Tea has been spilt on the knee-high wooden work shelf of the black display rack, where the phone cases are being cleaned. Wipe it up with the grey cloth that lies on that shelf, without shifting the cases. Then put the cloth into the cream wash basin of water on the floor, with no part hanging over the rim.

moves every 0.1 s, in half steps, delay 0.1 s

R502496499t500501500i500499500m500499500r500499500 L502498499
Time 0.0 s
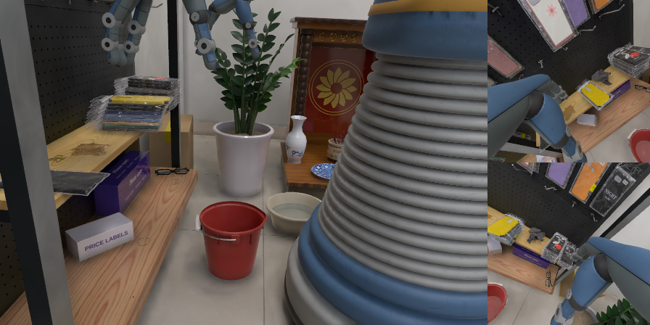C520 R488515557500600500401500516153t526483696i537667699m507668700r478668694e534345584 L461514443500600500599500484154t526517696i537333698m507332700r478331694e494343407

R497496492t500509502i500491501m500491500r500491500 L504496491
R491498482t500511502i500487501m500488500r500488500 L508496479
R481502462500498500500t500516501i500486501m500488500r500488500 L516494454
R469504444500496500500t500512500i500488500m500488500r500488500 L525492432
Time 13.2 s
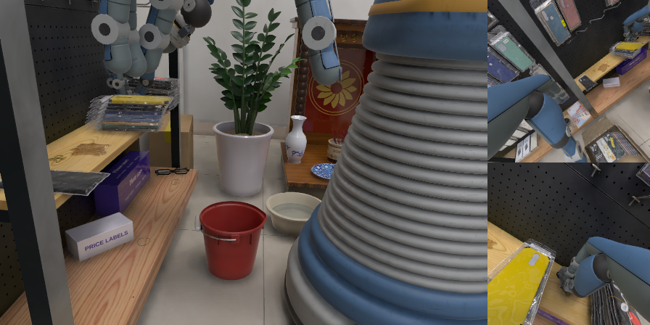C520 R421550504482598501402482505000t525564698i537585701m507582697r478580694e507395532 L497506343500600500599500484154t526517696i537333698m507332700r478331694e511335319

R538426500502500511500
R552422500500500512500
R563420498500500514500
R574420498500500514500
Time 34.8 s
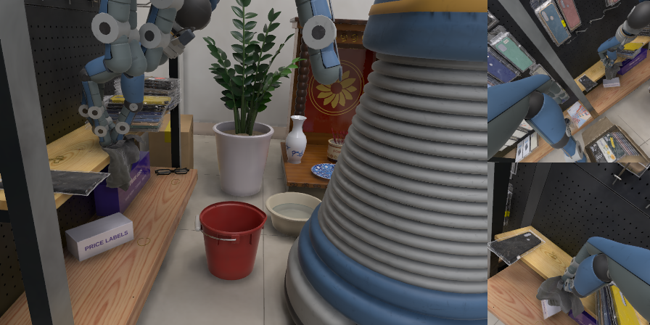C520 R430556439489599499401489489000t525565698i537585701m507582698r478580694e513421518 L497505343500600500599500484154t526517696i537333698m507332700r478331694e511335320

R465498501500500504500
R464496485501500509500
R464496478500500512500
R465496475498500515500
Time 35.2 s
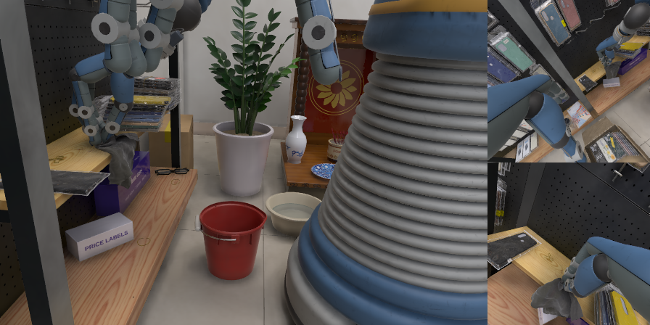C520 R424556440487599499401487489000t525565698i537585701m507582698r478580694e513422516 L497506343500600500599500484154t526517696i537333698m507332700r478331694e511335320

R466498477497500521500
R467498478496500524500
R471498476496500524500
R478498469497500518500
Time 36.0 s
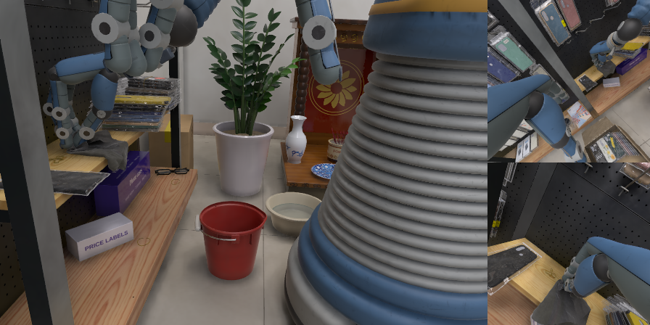C520 R415556430474596498404473489000t525565698i537585701m507582698r478580694e518430504 L497506343500600500599500484154t526517696i537333698m507332700r478331694e511335320

R546498483502500480500
R548496493501500483500
R548496500500500486500
R546496509501500487500
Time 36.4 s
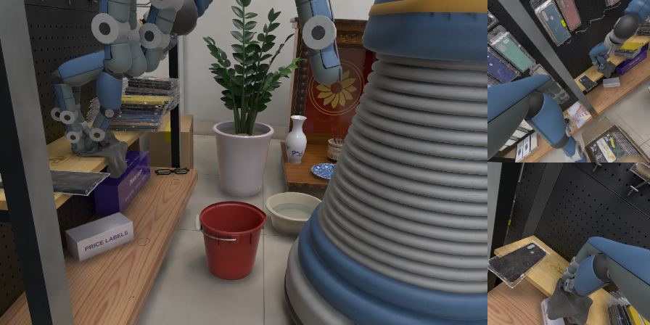C520 R423556426484599499402484490000t525565698i537585701m507582698r478580694e516427503 L497506343500600500599500484154t526517696i537333698m507332700r478331694e511334320

R544496517
R537496528
R528496539
R516498547
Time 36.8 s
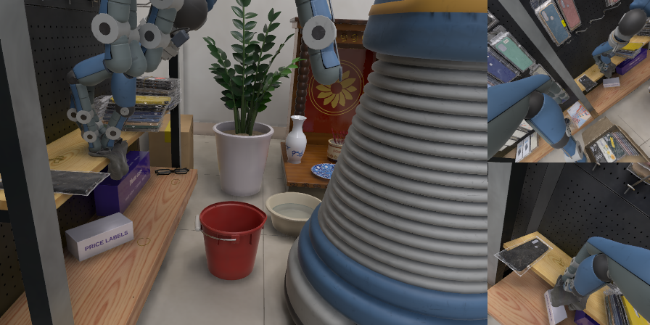C520 R430555429488599499401488489000t525565698i537585701m507582698r478580694e514424508 L497506343500600500599500484154t526517696i537333698m507332700r478331694e511334320

R509498551
R502498551
R495498548e500500531
R482498535
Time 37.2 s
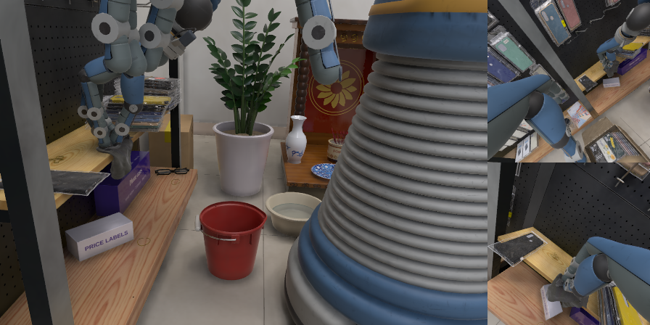C520 R431556437488599499401488489000t525565698i537585701m507582698r478580694e513422516 L497505343500600500599500484154t526517696i537333698m507332700r478331694e511335320

R471498521500500500500
R463496502500500504500
R460496490499500510500
R462496481500500514500
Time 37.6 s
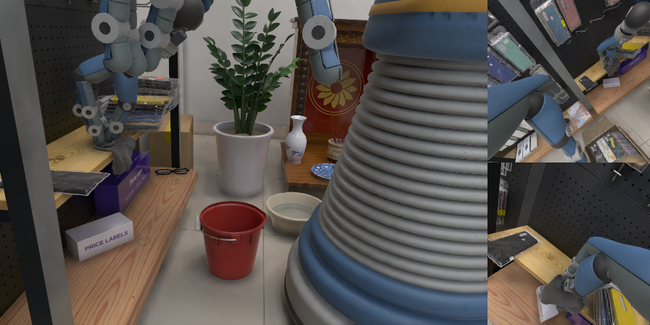C520 R426556440488599499401488489000t525565698i537585701m507582698r478580694e513422518 L497505343500600500599500484154t526517696i537333698m507332700r478331694e511335320

R464498480497500518500
R466498477497500521500
R469498474497500521500
R477498467498500515500
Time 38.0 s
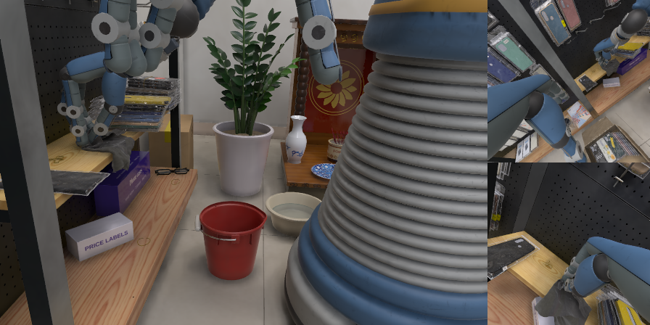C520 R418556437479598498403479489000t525565698i537585701m507582698r478580694e515426512 L497505343500600500599500484154t526517696i537333698m507332700r478331694e511335320

R490498462
R503500465499502503500
R513500468500502496500
R513500480
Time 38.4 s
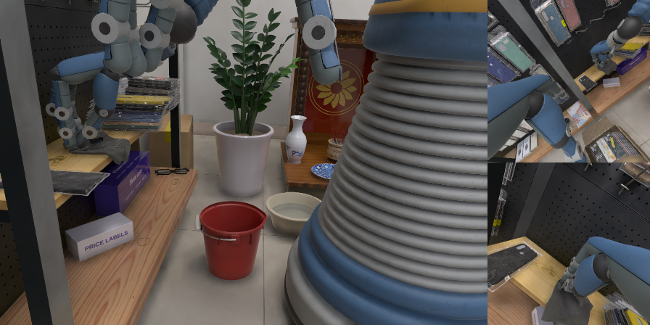C520 R416556431475597498404475490000t525565698i537585701m507582698r478580694e517430506 L497506343500600500599500484154t526517696i537333698m507332700r478331694e511335320

R511500488
hold
hold
hold
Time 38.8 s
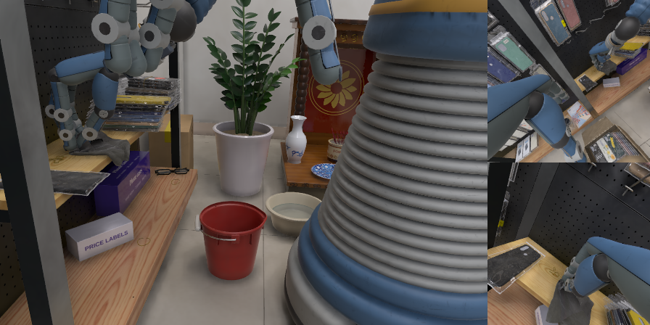C520 R417556428477597498403477490000t525565698i537585701m507582698r478580694e517429503 L497506343500600500599500484154t526517696i537333698m507332700r478331694e511335320

hold
hold
hold
hold
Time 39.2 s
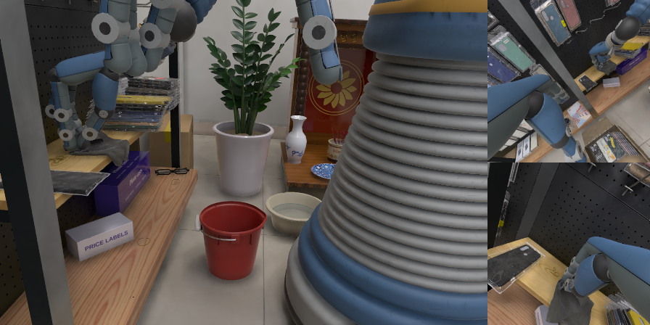C520 R417556428477597498403477490000t525565698i537585701m507582698r478580694e517429503 L497505343500600500599500484154t526517696i537333698m507332700r478331694e511335320

hold
hold
hold
R514498496501500494500
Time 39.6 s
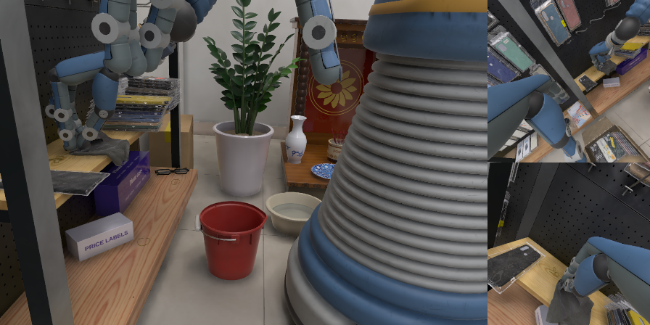C520 R417556428477597498403477490000t525565698i537585701m507582698r478580694e517429503 L497505343500600500599500484154t526517696i537333698m507332700r478331694e511335320

R523498492501500487500
R536496486501500483500e500494493
R542496488501500483500
R545496493501500487500
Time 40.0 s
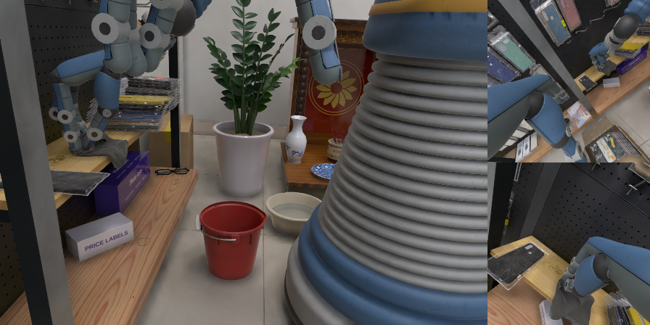C520 R421556427484599498402484490000t525565698i537585701m507582698r478580694e517428503 L497506343500600500599500484154t526517696i537333698m507332700r478331694e511335320

R544496498501500490500
R543496511
R537496524
R526498538
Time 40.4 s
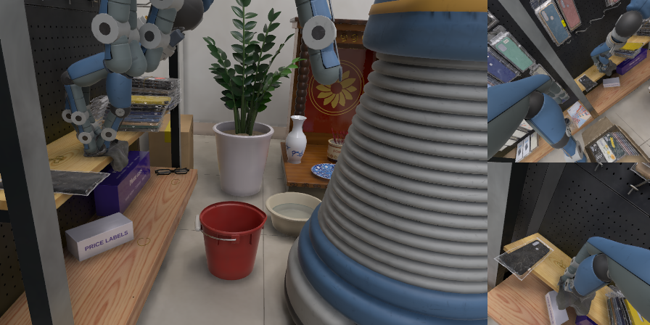C520 R429556427489599499401488490000t525565698i537585701m507582698r478580694e515425506 L497506343500600500599500484154t526517696i537333698m507332700r478331694e510335320

R515498545
R508498550
R503498550
R498496549
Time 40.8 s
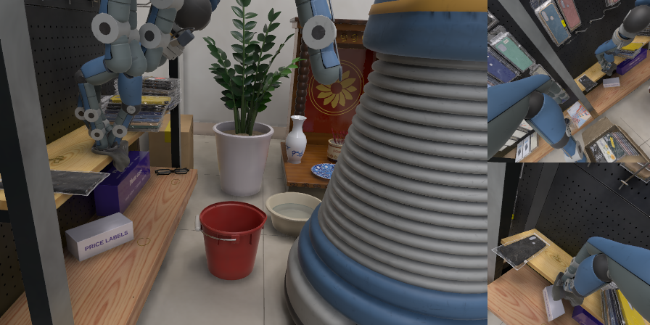C520 R431556434489599499401489490000t525565698i537585701m507582698r478580694e514423514 L497505343500600500599500484154t526517696i537333698m507332700r478331694e511335320

R493496545e499502524
R478496533
R469498518500500500500
R465498497500500504500
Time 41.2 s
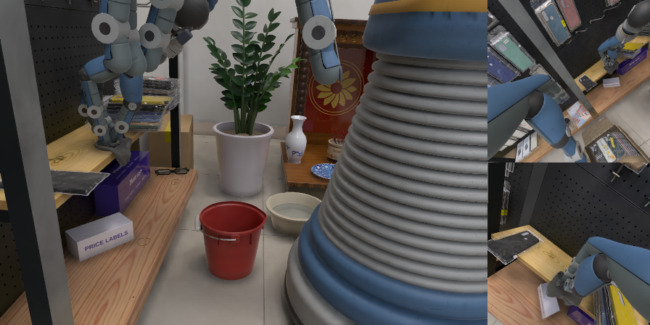C520 R429556441489599498401489490000t525565698i537585701m507582698r478580694e513422520 L497505343500600500599500484154t526517696i537333698m507332700r478331694e511335320

R463496483500500507500
R470496472499500510500
R476496466499500510500
R490496459
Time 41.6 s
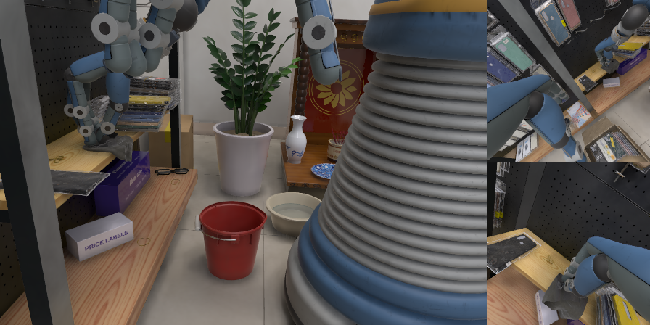C520 R422556438487599498401487489000t525565698i537585701m507582698r478580694e514424515 L497506343500600500599500484154t526517696i537333698m507332700r478331694e511335320

R501496457501500502500
R514496458501500497500
R524496468
R536496479500500496500
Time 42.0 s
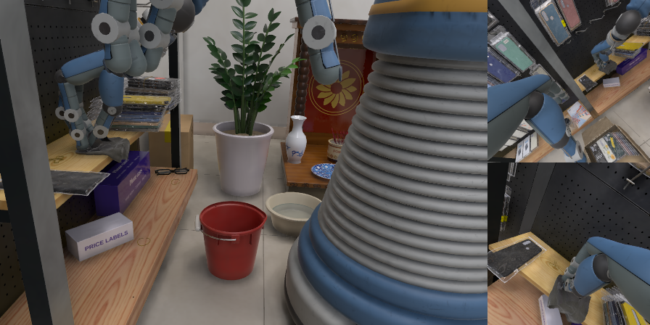C520 R422556431487599499401487489000t525565698i537585701m507582698r478580694e515426507 L497506343500600500599500484154t526517696i537333698m507332700r478331694e511335320

R542496495500500496500e500502507
R541496512e497500521
R533496526501500497500e496498531
R524498537e495496534
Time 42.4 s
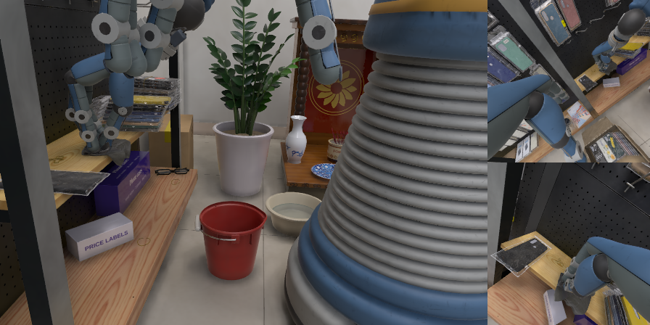C520 R429555430488599499401488490000t525565698i537585701m507582698r478580694e515425509 L497505343500600500599500484154t526517696i537333698m507332700r478331694e511334320

R515498545e495496534
R504498547e498496530
R492496543e500498522
R480490525
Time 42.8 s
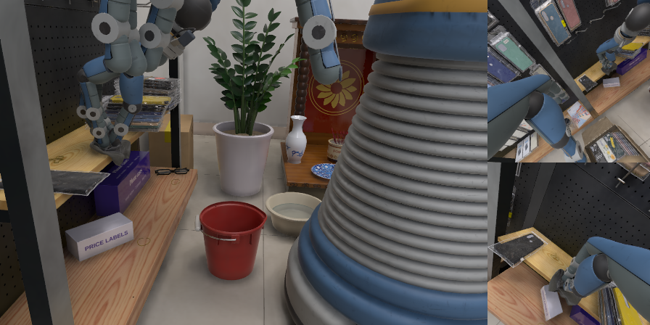C520 R431556437488599499401488489000t525565698i537585701m507582698r478580694e514423516 L497505343500600500599500484154t526517696i537333698m507332700r478331694e511334320

R474478507499500503500
R486452497499500510500
R507426496499500517500
R526410500500500522500
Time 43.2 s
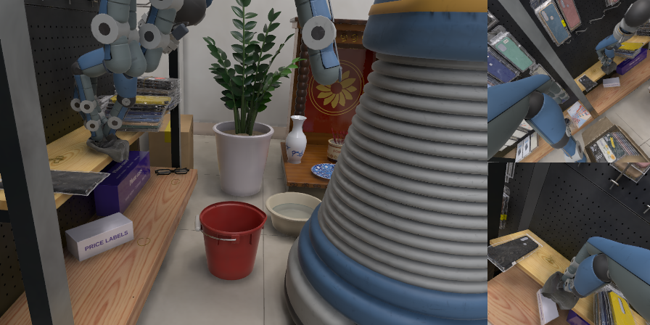C520 R427551438486599498402486489000t525565698i537585701m507582698r478580694e513421518 L497506343500600500599500484154t526517696i537333698m507332700r478331694e511335320

R539406501498502523500e490464544
R559414503498504515500e493472540
R580428503499506510500
R603448505500510500500
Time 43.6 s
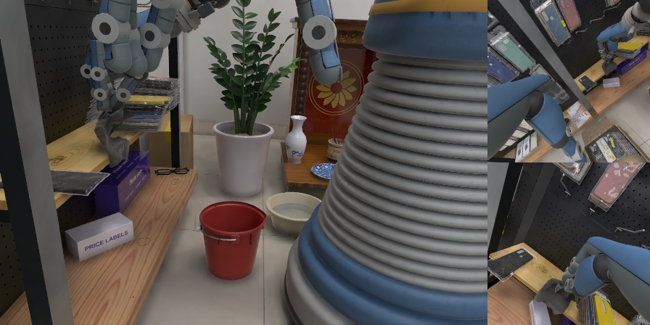C520 R433535438472596497404472491000t525565698i537585701m507582698r478580694e511414527 L497505343500600500599500484154t526517696i537333698m507332700r478331694e511335319

R619466507501512494500e498490515
R627480506501512490500e501500509
R630486507502512489500e502506503
R621488508502512489500e502508499
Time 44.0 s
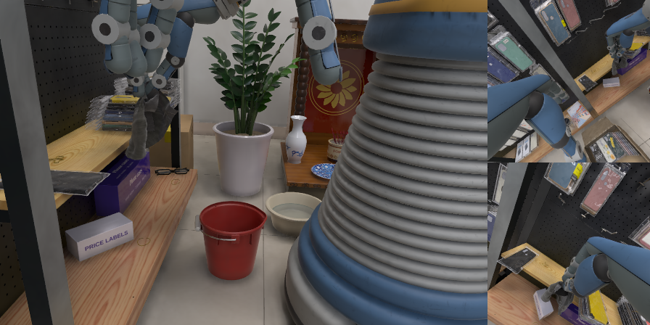C520 R453529439473596498404473498000t525565698i537585701m507582698r478580694e510411532 L497506343500600500599500484154t526517696i537333698m507332700r478331694e511335319

R606490506502512489500
R581494505
R557496504502506492500
R533498503
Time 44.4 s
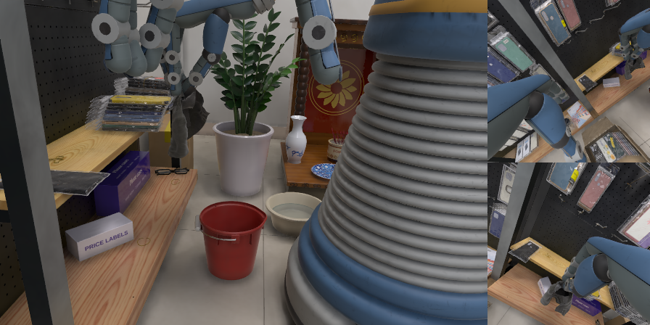C520 R471527440477597500403477504000t525565698i537585701m507582698r478580694e511412533 L497505343500600500599500484154t526517696i537333698m507332700r478331694e511335320

hold
hold
hold
hold
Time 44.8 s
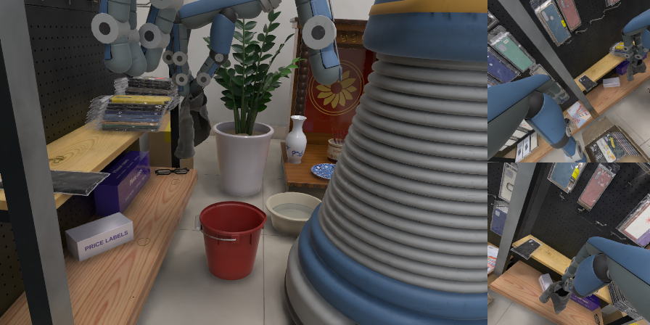C520 R473528440479598501402479505000t525565698i537585701m507582698r478580694e511412532 L497506343500600500599500484154t526517696i537333698m507332700r478331694e511335320

hold
hold
hold
hold
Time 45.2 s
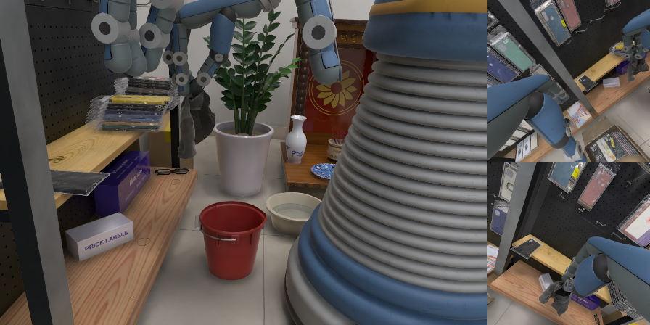C520 R473528440479598501402479505000t525565698i537585701m507582698r478580694e511412532 L497505343500600500599500484154t526517696i537333698m507332700r478331694e511335320

hold
hold
hold
hold
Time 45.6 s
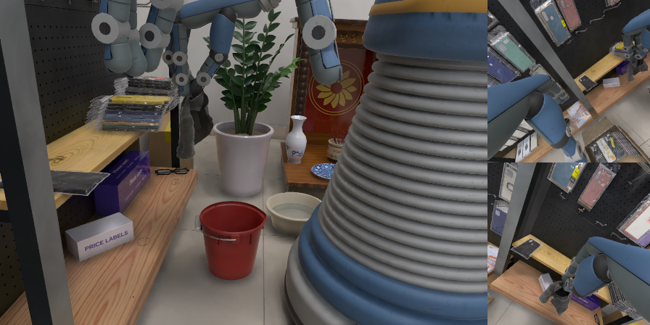C520 R473528440479598501402479505000t525565698i537585701m507582698r478580694e511412532 L497506343500600500599500484154t526517696i537333698m507332700r478331694e511335320

hold
hold
hold
hold
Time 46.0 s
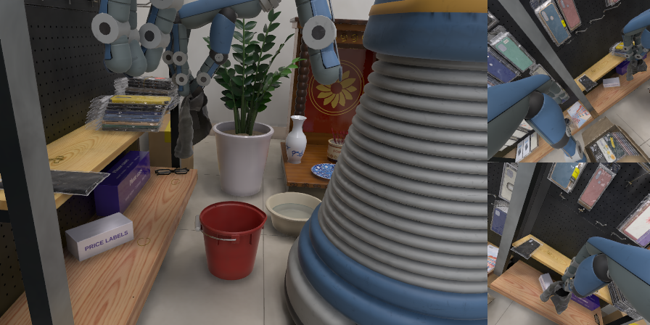C520 R473528440479598501402479505000t525565698i537585701m507582698r478580694e511412532 L497506343500600500599500484154t526517696i537333698m507332700r478331694e511335320

hold
hold
hold
hold
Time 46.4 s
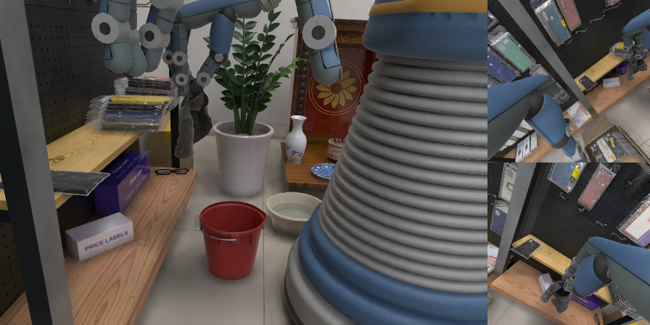C520 R473528440479598501402479505000t525565698i537585701m507582698r478580694e511412532 L497506343500600500599500484154t526517696i537333698m507332700r478331694e511335320

hold
hold
hold
hold
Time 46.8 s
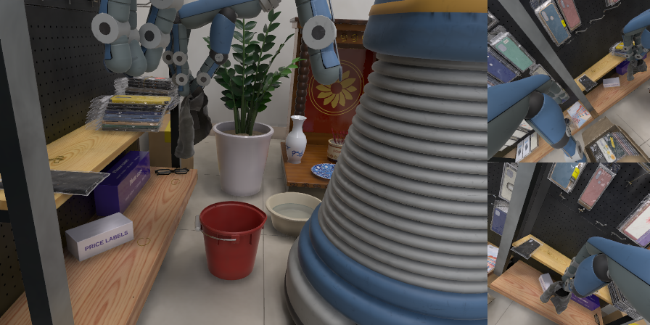C520 R473528440479598501402479505000t525565698i537585701m507582698r478580694e511412532 L497506343500600500599500484154t526517696i537333698m507332700r478331694e511335320

hold
hold
hold
hold
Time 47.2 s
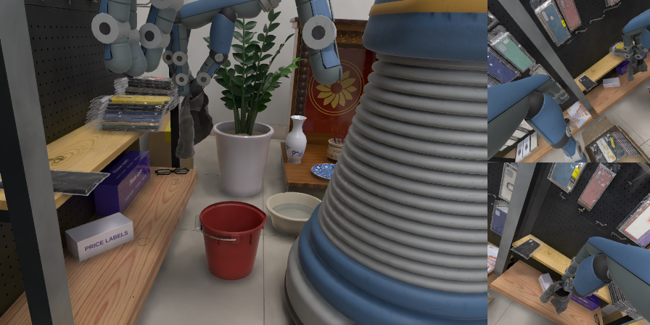C520 R473528440479598501402479505000t525565698i537585701m507582698r478580694e511412532 L497506343500600500599500484154t526517696i537333698m507332700r478331694e511335320

hold
hold
hold
hold
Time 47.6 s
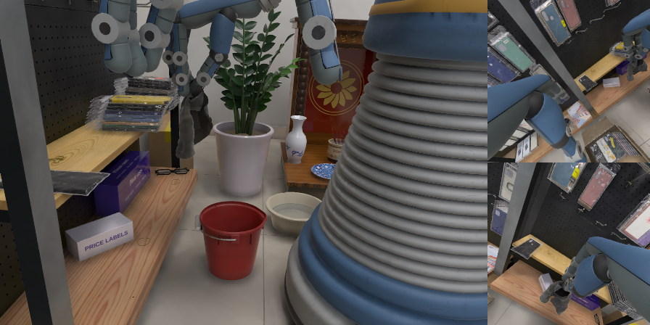C520 R473528440479598501402479505000t525565698i537585701m507582698r478580694e511412532 L497506343500600500599500484154t526517696i537333698m507332700r478331694e511335320

hold
hold
hold
hold
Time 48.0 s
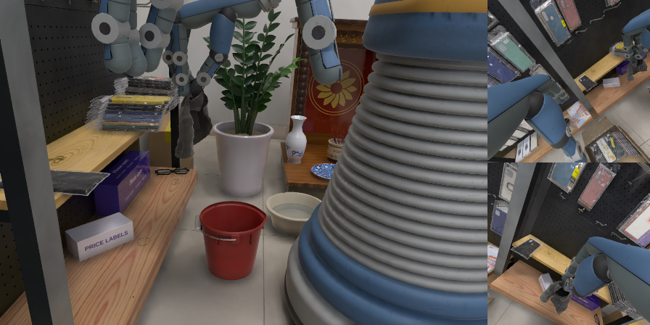C520 R473528440479598501402479505000t525565698i537585701m507582698r478580694e511412532 L497506343500600500599500484154t526517696i537333698m507332700r478331694e511335320

hold
hold
R509500511
R517504523
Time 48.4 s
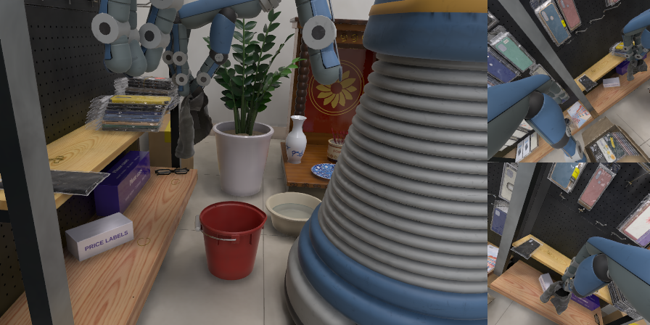C520 R473528440479598501402479505000t525565698i537585701m507582698r478580694e511412532 L497506343500600500599500484154t526517696i537333698m507332700r478331694e511335320

R531512544e507508533
R544518562501500497500e511508550
R557526582500500496500e516512566
R566532596500500496500e520514573
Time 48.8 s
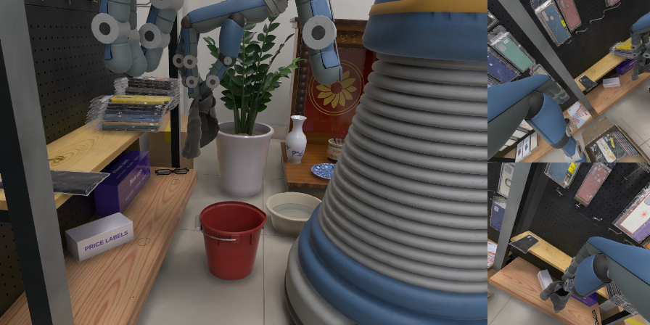C520 R479530448480598501402480505000t525565698i537585701m507582698r478580694e512413537 L497505343500600500599500484154t526517696i537333698m507332700r478331694e511335320

R570536602500500493500e523512578
R574538605e526512578
R573538603500502493500e528510577
R573542603500502493500e530512573
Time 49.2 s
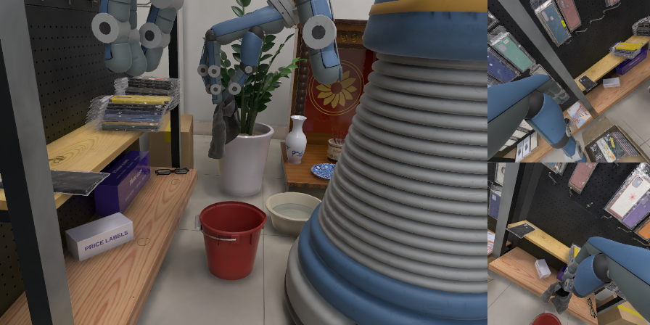C520 R491536465482598500402482504000t525565698i537585701m507582698r478580694e516415551 L497505343500600500599500484154t526517696i537333698m507332700r478331694e511335319

R570544602e534514571
R570548602503500493500e535512570
R569550601503500493500e538514566
R568554599502500492500e539514565
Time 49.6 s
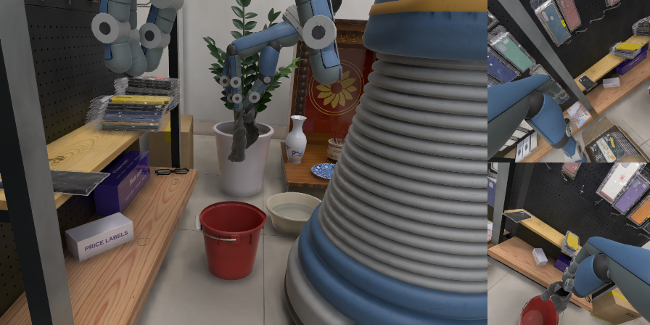C520 R503544483485599500401485504000t525565698i537585701m507582698r478580694e522418565 L497505343500600500599500484154t526517696i537333698m507332700r478331694e511335319

R568558599500502493500e541516561
R567560597500502493500e542516559
R566562596503502493500e544520555
R566564593502502492500e544520550
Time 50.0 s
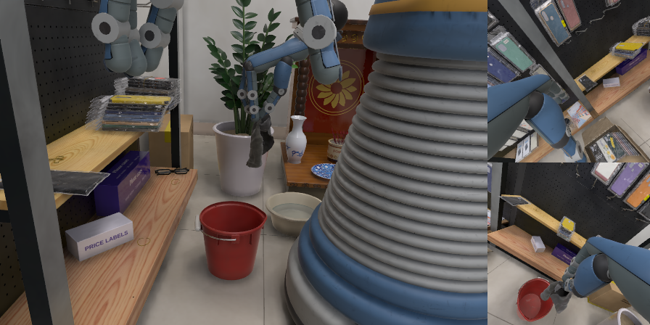C520 R515555500489599500401489505000t525565698i537585701m507582698r478580694e529421576 L497505343500600500599500484154t526517696i537333698m507332700r478331694e511335319

R564566592e545520548
R564566592500500496500e545520545
R565568594500500496500e546520542
R564568592501500494500e546520539
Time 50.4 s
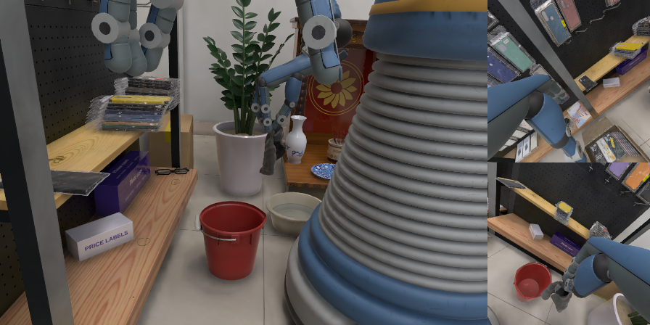C520 R526567516492600500400492505000t525565698i537585701m507582698r478580694e538425585 L497505343500600500599500484154t526517696i537333698m507332700r478331694e511335319

R564566592501500494500
R563566591501500494500
R565566591501500494500
R564568592501502494500
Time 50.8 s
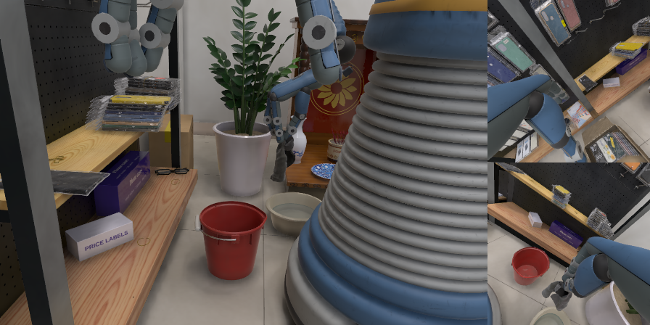C520 R537579532495600500400495504000t525565698i537585701m507582698r478580694e546429592 L497505343500600500599500484154t526517696i537333698m507332700r478331694e511335319

R561570589501502494500t505533487e546528523
R558574584
R550580570500500496500
R542588559
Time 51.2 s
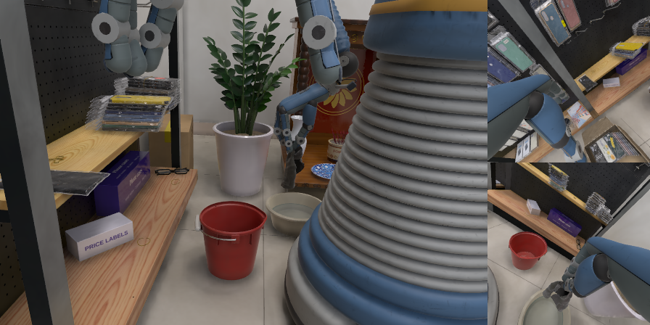C520 R548592547498600500400498505000t525565698i537585701m507582698r478580694e554434596 L497505343500600500599500484154t526517696i537333698m507332700r478331694e511335319

R529594541
R520596528503502498500
R510596515e523572454
R506594506
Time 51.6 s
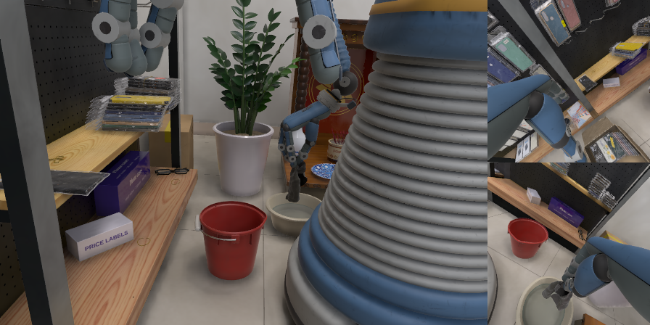C520 R553610554500600499400500505000t525565698i537585701m507582698r478580694e560444593 L497505343500600500599500484154t526517696i537333698m507332700r478331694e511335319

R502594503
R502592499
R499592498
R501592497
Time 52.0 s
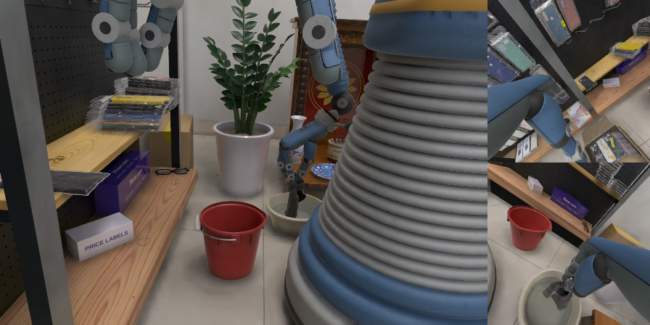C520 R553627555500600499400500505000t525565698i537585701m507582698r478580694e565457583 L497505343500600500599500484154t526517696i537333698m507332700r478331694e511335319

R499592498
R502592499
R500590500
R501584497
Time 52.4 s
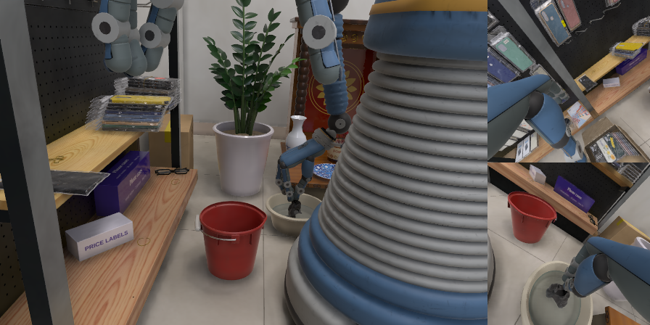C520 R553644555501600499400501505000t525565698i537585701m507582698r478580694e572471571 L497505343500600500599500484154t526517696i537333698m507332700r478331694e511335319

R501566497
R501546497
R500522500
hold
